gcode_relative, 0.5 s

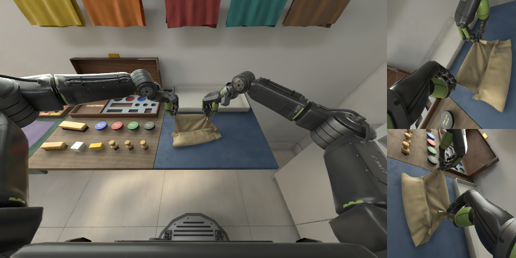R 570 -76 896, 1 1 -100, 54 84 2, 0, tips 16 45 122, 21 56 125, 4 55 124, -13 52 122, -28 54 109. L 559 102 910, -3 3 -100, -86 52 4, 0, tips 16 -45 122, 22 -57 126, 4 -50 123, -13 -49 122, -28 -51 109. Base. Head 0 49. Camera 102 0 1324, 66 0 -75, 0 -100 0

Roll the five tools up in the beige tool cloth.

T1 G91 G1 X-29.4 Y-1.2 Z5.7 A0.9 B-0.7 C-1.1 S0.0
T1 M100 (little) -0.1 -1.0 0.0
T2 G91 G1 X-37.4 Y-3.2 Z12.4 A-1.6 B-1.8 C-1.7 S0.0
